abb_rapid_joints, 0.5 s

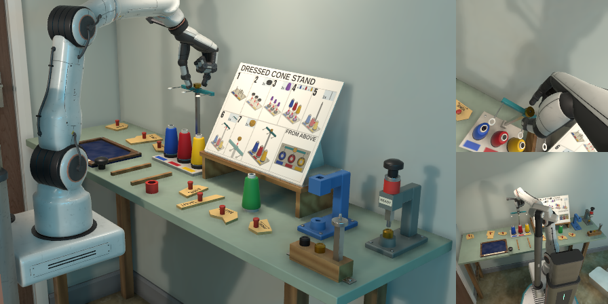R joints -22 7 84 -36 66 13, 653 195 1077, -1 -1 -100, 100 -6 -1, 21, tips 22 37 177, 22 97 178, 9 62 105, -14 57 94, -30 56 85. Torso joints 376. Base. Camera -618 -1506 1490, 61 74 -30, 77 -64 0
MoveAbsJ [-21.6,7.3,84.2,-36.1,65.8,12.9], vmax, fine, tool0;
g_MoveTo 21.3;
Set_thumb [21.8,36.7,176.5];
Set_index [21.6,96.8,178.1];
Set_middle [9.0,61.8,105.3];
Set_ring [-14.3,57.3,93.8];
Set_little [-30.1,55.5,84.6];
Set_torso [375.9];
Set_base [0.0,0.0,0.0];

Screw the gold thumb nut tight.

MoveAbsJ [-23.4,5.4,80.0,-42.4,75.6,18.5], vmax, fine, tool0;
g_MoveTo 39.4;
Set_thumb [21.8,22.2,176.6];
Set_index [21.6,110.5,178.2];
Set_middle [8.9,62.1,105.4];
Set_ring [-14.4,57.2,93.9];
Set_little [-29.7,55.6,84.7];
Set_base [0.0,0.1,0.0];
